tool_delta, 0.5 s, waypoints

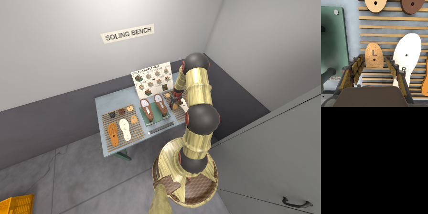R 148 938 592, 0 100 0, 89 0 46, 71. Base. Camera 957, 0 85 53, 100 0 0

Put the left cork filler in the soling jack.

R499500501500500500482 B500500500
